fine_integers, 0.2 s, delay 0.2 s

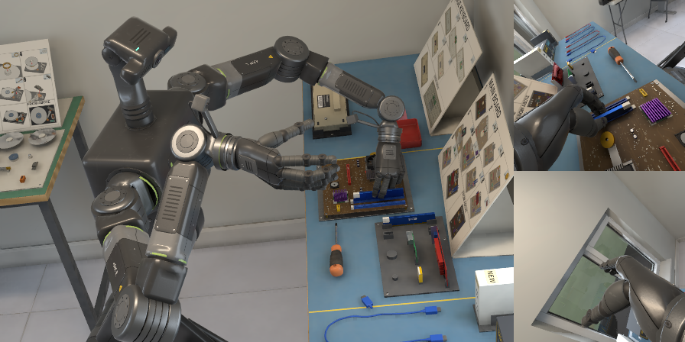R 454 -268 651, 87 49 1, 49 -87 -5, 96, tips 15 -12 123, 21 106 124, 4 106 125, -13 107 122, -28 104 102. L 431 353 48, -21 -4 -98, -22 98 1, 1, tips 16 -40 123, 25 -55 125, 8 -55 124, -10 -43 56, -22 -42 51. Base. Camera 751 -1354 1435, -29 76 -59, 96 24 -16
45446,-26798,65126,-19233,-4484,-19113,9600,1494,-1204,12306,2111,10565,12424,395,10633,12532,-1255,10669,12162,-2816,10436,10223,43085,35269,4789,3270,-29085,273,58,1645,-3972,12333,2502,-5523,12536,823,-5536,12431,-1018,-4308,5632,-2180,-4164,5116,0,0,0

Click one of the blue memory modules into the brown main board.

45658,-26692,65108,-19238,-4485,-19107,9600,1492,-1200,12307,2112,10562,12425,393,10631,12533,-1256,10666,12164,-2816,10434,10224,42948,35326,4954,3285,-29042,253,0,1813,-5914,11484,2116,-4273,12034,565,-4482,11927,-1035,-4338,5646,-2128,-4120,5156,-2,22,3
